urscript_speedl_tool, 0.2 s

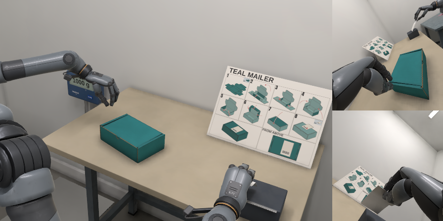R 236 633 796, 42 48 77, 22 -88 42, 0, tips 17 39 123, 24 51 124, 6 52 125, -13 47 120. L -196 667 1279, 27 96 -9, -96 28 5, 4, tips 17 -36 124, 24 -57 125, 6 -57 124, -13 -57 121. Base. Camera 801, 2 48 88, 100 -5 0

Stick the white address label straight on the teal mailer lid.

speedl(in_tool([0.229, 0.036, 0.063, 0.01, -0.10, 0.06]), a=5) # right
rq_move(255) # right
set_thumb([0.000, 0.000, 0.000]) # right
set_index([0.000, 0.000, 0.000]) # right
set_middle([0.000, 0.000, 0.000]) # right
set_ring([0.000, 0.000, 0.000]) # right
speedl(in_tool([0.056, -0.166, 0.091, 0.00, 0.00, 0.00]), a=5) # left
rq_move(245) # left
set_thumb([0.000, 0.000, 0.000]) # left
set_index([0.000, 0.000, 0.000]) # left
set_middle([0.000, 0.000, 0.000]) # left
set_ring([0.000, 0.000, 0.000]) # left
set_base([0.000, 0.000, 0.00])
